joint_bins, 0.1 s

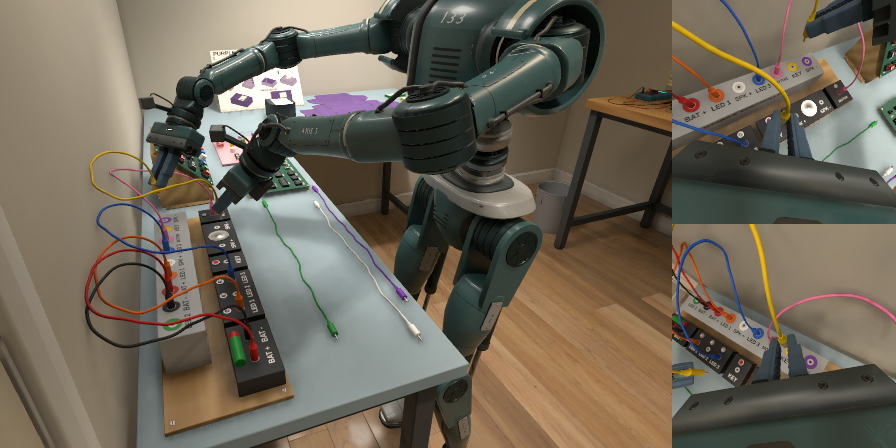R joints 81 35 -93 73 88 -37 -2, 660 -131 1010, 51 44 -74, 64 -77 -2, 11. L joints 81 27 -100 96 52 -41 48, 548 -11 994, 50 -46 -73, -64 -77 5, 11. Torso joints 491. Base. Camera 609 776 1365, -31 -82 -48, -94 35 0

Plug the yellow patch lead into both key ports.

123 127 128 126 126 135 126 0 123 125 124 123 116 133 135 0 127 128 128 128
